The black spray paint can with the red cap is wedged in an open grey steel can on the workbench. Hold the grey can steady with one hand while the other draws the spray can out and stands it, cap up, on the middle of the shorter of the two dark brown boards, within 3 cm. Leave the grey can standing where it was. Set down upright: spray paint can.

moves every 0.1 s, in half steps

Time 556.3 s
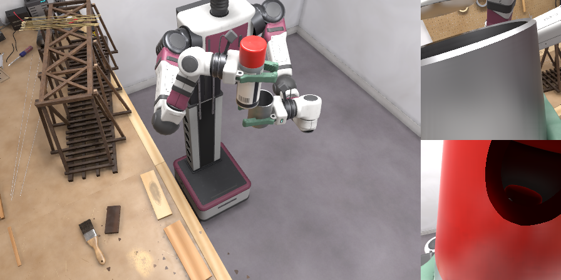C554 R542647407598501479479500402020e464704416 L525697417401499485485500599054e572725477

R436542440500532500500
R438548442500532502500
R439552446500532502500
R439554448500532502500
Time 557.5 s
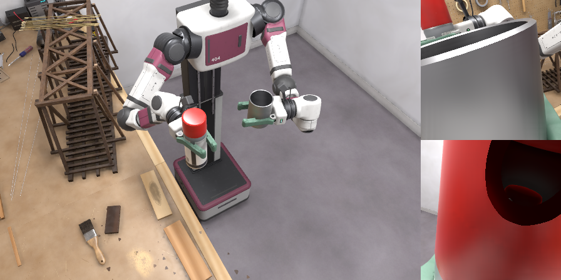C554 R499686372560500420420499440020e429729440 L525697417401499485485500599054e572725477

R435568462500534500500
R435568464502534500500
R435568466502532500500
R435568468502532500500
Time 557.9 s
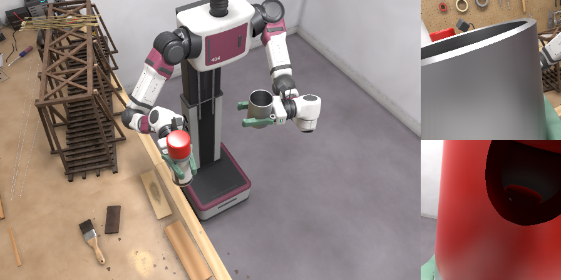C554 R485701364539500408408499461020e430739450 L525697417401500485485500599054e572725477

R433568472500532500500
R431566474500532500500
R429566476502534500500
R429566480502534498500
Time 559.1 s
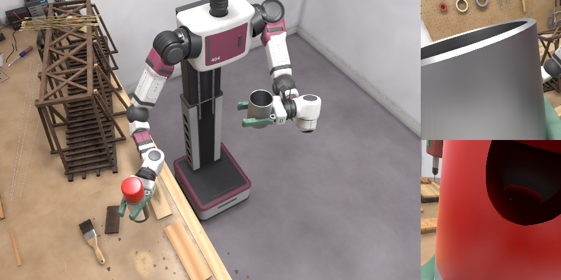C554 R436743353470499405405499530020e431746461 L525697417401500484484500599054e572725477

R418550514500532498500
R415550520500530500500
R415546524502530498500
R417544530502530498500
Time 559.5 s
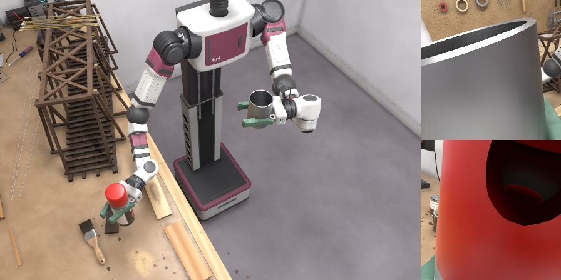C554 R415757357446499416416499554020e431746461 L525697417401500484484500599054e572725477

R421544534502528498500
R431544534502524498500
R443540530502520500500
R459532525502514500500
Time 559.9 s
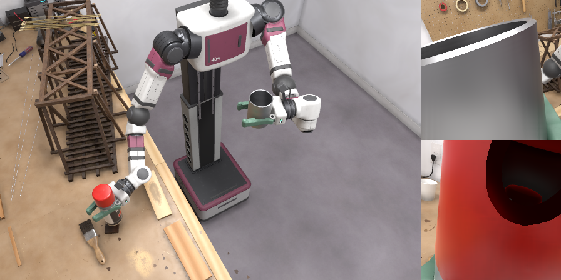C554 R401766363433499426426499567020e432746460 L525697417401500485485500599054e572725477

R476524517500510498500
R488516510500506498500
R496508506
R500502502502500498500
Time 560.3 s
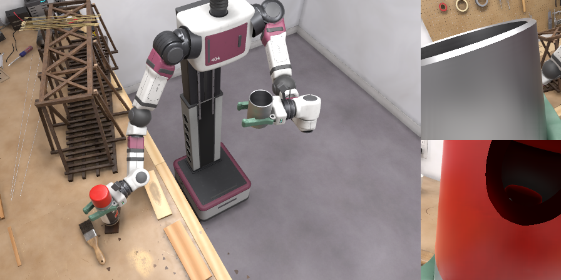C554 R396771366428499430430499572020e433747459 L525697417401500485485500599054e572725477

R500500502
hold
hold
R500500502
R502504502
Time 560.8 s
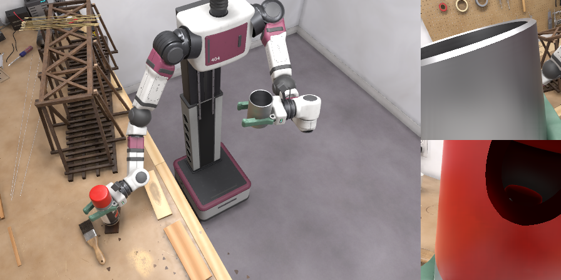C554 R395772366428499430430499572020e433747459 L525697417401500485485500599054e572725477

R504506500
R502506500
R500508502
R502508502
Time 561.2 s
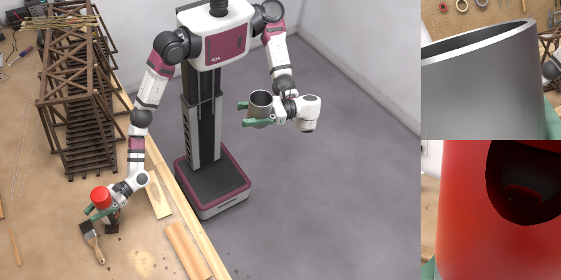C554 R396774366428499430430499572020e435747458 L525697417401500485485500599054e572725477

R502508502
R500496502
hold
hold
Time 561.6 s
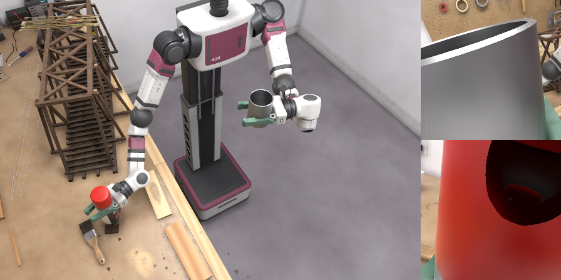C554 R396774366428500430430499572020e435747458 L525697417401499485485500599054e572725477

hold
hold
hold
R502500502500500498540
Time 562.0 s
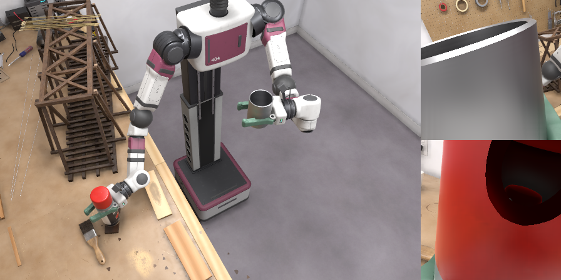C554 R396774366428499430430499572020e435747458 L525697417401499485485500599054e572725477

R502500502500500498540
R500500502500500498540
R500498502500500500540
R500498502500500500540
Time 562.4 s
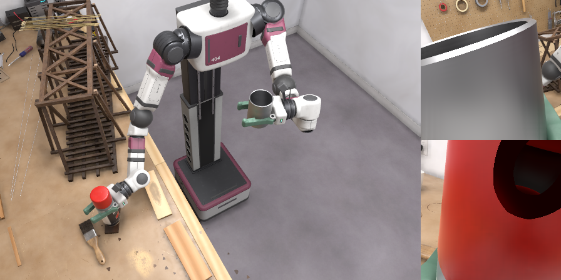C554 R396774366428500430430500572037e435747458 L525697417401499485485500599054e572725477

R500498500500500500540
R500498500500500500540
R500498500500500500540
R500498502500502500540
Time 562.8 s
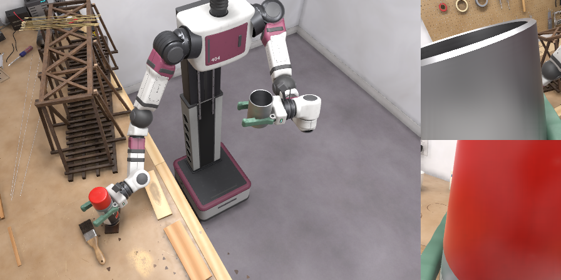C554 R396774366428500430430500572067e435747458 L525697417401499485485500599054e572725477

hold
hold
hold
hold
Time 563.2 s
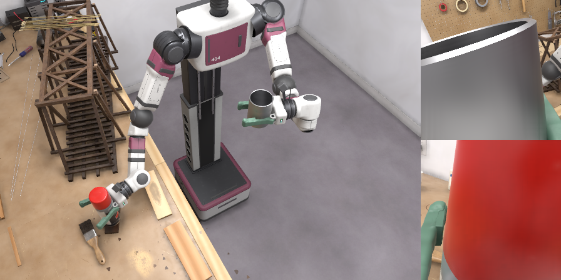C554 R396774367428500431431500572100e435747458 L525697417401499485485500599054e572725477

hold
hold
hold
R506498506
R514498512
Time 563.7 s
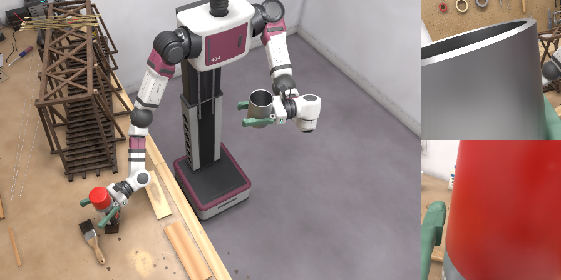C554 R397773367428500431431500572100e435747459 L525697417401499485485500599054e572725477

R527496525
R537492539
R549488551
R557486556498500498500
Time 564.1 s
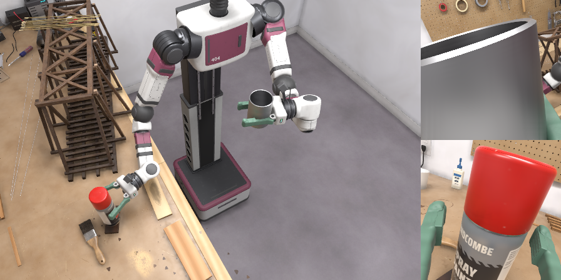C554 R406772376428501431431500572100e434751468 L525697417401499485485500599054e572725477

R559488550496500494500
R559488538496502490500
R555490522494502482500
R552490507491502476500
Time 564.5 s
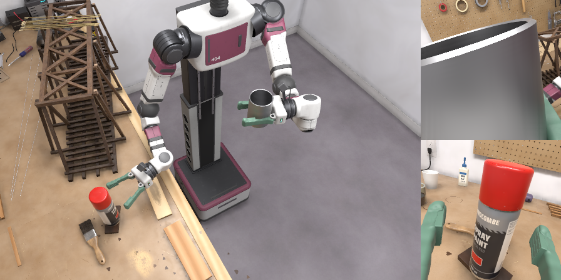C554 R419769383428506431432511572100e438755476 L525696417401499485485500599054e572725477

R550492497491504470500
R548492491491504466500
R546492489491504464500
R546492487491502462500
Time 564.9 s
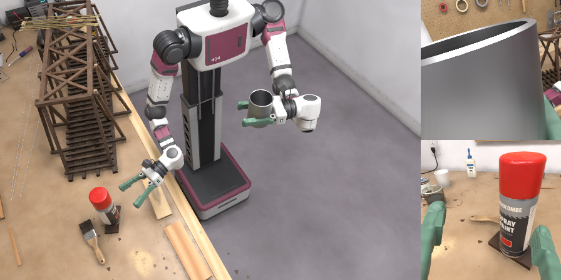C554 R428768382429519432439530573100e445757474 L525697417401499485485500599054e572725477

R546490487493502462500
R546492489495502464500
R546492487495500464500
R546490487495498462500
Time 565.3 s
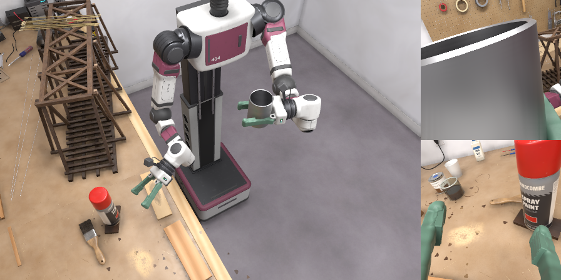C554 R440766378438537431453552571100e451758470 L525697417401499485485500599054e572725477

R546490487497498462500
R546490487499498462500
R546490487501496462500
R546486485503492464500
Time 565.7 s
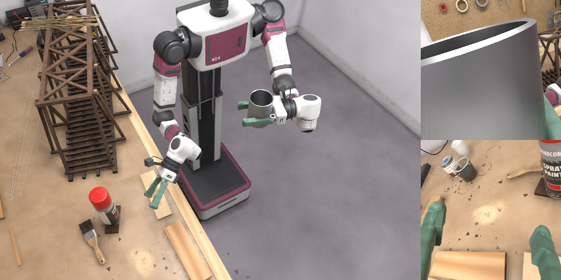C554 R451764375453553429468565570100e454757466 L525697417401499485485500599054e572725477

R546484485503490464500
R546484485505490464500
R546480485507490464500
R544476485509488464500
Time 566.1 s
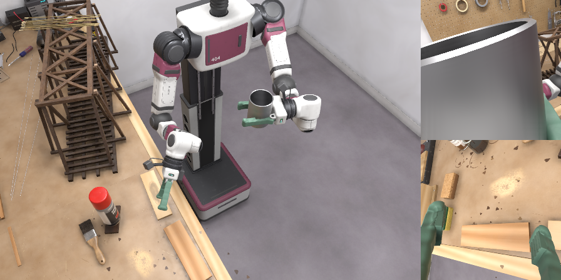C554 R461759371475566429482569570100e453754459 L525697417401499485485500599054e572725477

R540470485511486466500
R536466485513486468500
R534458487515484468500
R530448493517484468500
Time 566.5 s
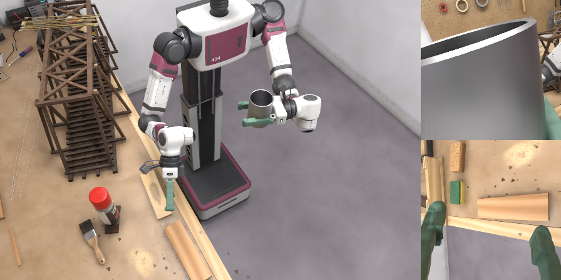C554 R468752368497575434489566574100e444745449 L525697417401499484484500599054e572725477

R530438499519486468500
R532432505521488469500
R536424513521490469500
R541418519521492469500
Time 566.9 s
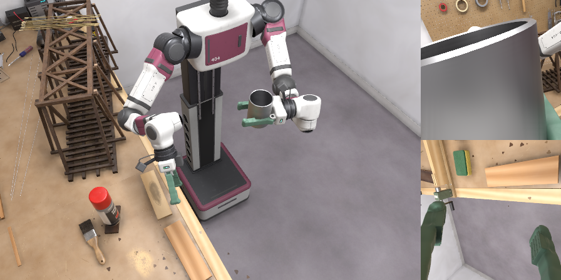C554 R476735369524582447498555584100e430727438 L525697417401499485485500599054e572725477

R547416525521494467500
R555416532519494464500
R559416540519494466500
R561418544519494466500
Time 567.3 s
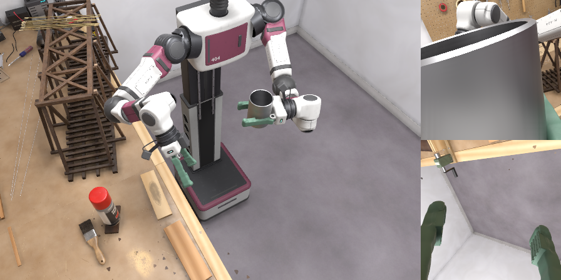C554 R489717377546580461506541591100e424709433 L525697417401499485485500599054e572725477

R565420550519492466500
R565422556519490466500
R562424560519490468500
R560426564519488468500
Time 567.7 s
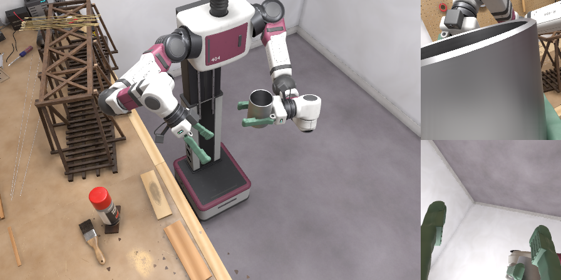C554 R502700390566571475508526596100e423697431 L525697417401499485485500599054e572725477

R558428568519488470500
R556430572521486473500
R552432575521484473500
R548434577521484475500
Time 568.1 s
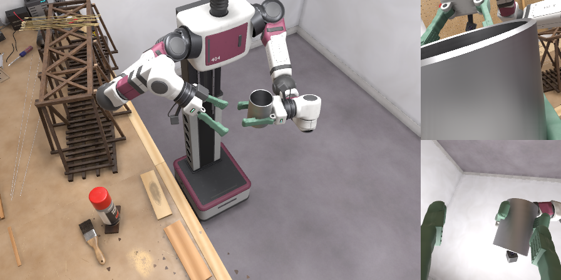C554 R514685406580559493501510599100e423690430 L525697417401499485485500599054e572725477

R540442569517486478500
R530454557514488482500
R521468541510490488500
R513480526506494492500
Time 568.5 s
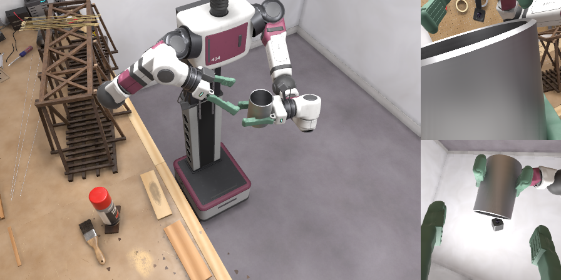C554 R520677416586551504495502600100e425687428 L525697417401499485485500599054e572725477

R506490512504496496500
hold
hold
hold
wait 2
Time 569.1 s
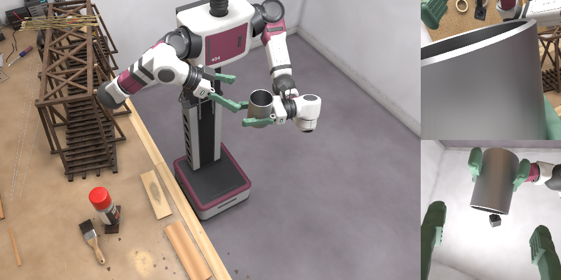C554 R520676418587550506493500600100e426687428 L525697417401499485485500599054e572725477

R510504502
R520508505
R536516505
R548524505
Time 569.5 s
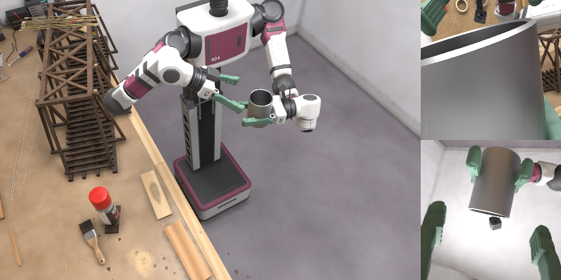C554 R525678418587550506493500600100e432693424 L525696417401500485485500599054e572725477

R556528506
R556530506
R552528505
R544524505
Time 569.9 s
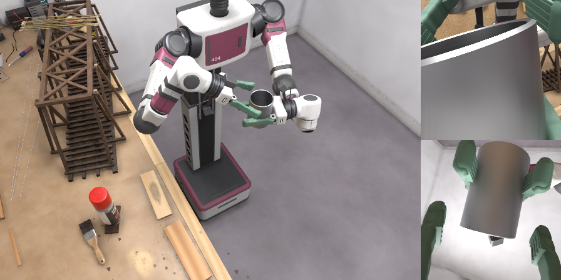C554 R537684419587550506493500600100e453708419 L525697417401499484484500599054e572725477

R534520505
R526514505500502500460
R518510502500502500460
R510506502498500500460
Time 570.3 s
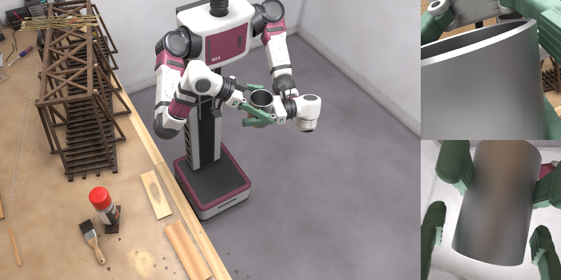C554 R543688420587549506493500600100e466715420 L525697417401499485485500599054e572725477

R504504502
hold
R500498502500500500460
R500498500500500500460
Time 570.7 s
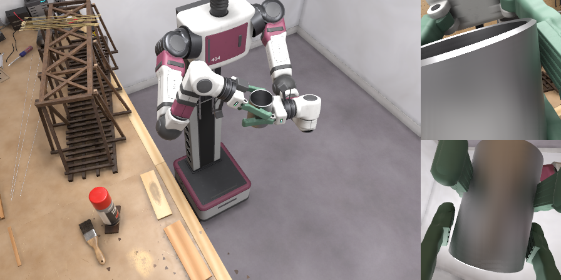C554 R544688420587550506493501600083e468716420 L525697417401499485485500599054e572725477

R500500500500500500460
R500500502500500500490
R500500502500500500490
R500500502500500500490
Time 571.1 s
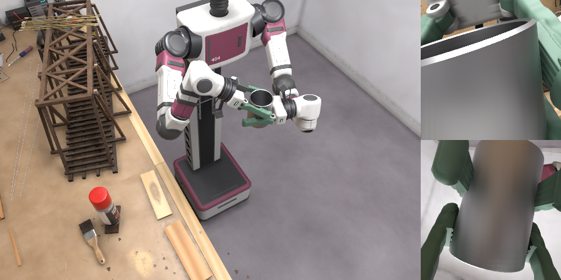C554 R544688420587550506493501600075e468716420 L525697417401499485485500599054e572725477

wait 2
L500498500500500500540
L500498500500500500540
L500500500500500500540
L500500502500500500540
L500500502500500500540
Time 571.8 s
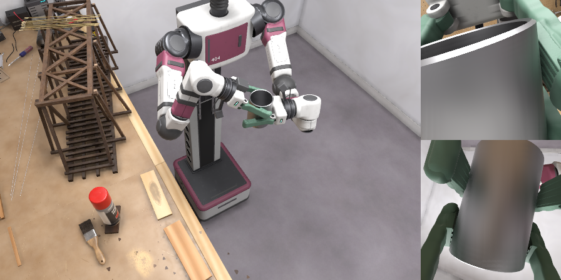C554 R544688420587550506493501600074e468716420 L525697417401499484484500599067e572726477

L500498500500500500537
R498498500
hold
hold
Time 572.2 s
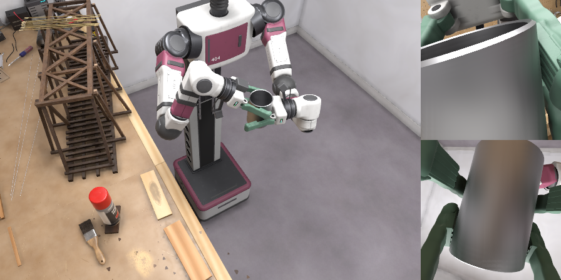C554 R544688420587550506493500600074e467716420 L525696417401499484484500599093e572725477

L500500502
hold
hold
L506500502
L518500504
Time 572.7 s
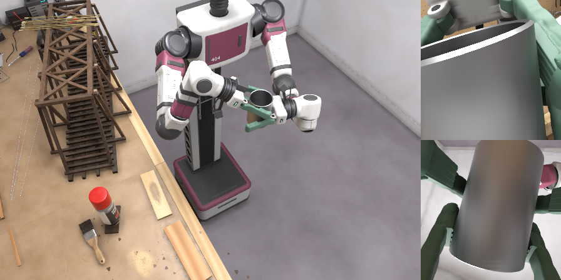C554 R544688420587550506493500600074e467716420 L526696417401499484484500599100e572725477

L538500507
L562500512
R500502496500502500500 L578500514
R496506488500504500500 L584500516
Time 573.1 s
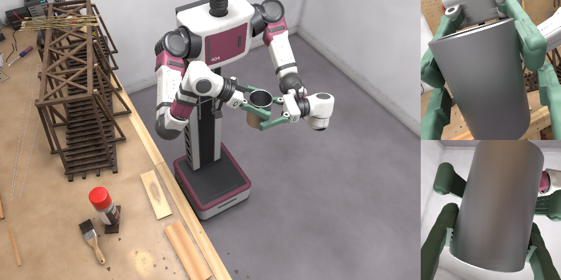C554 R544688419587549505494500600074e467716420 L538697419401499484484500599100e580725479

R487514474500510500500 L582500514
R473526457500518500500 L576500514
R462538443500524500500 L562498512
R452546435500528500500 L542498507
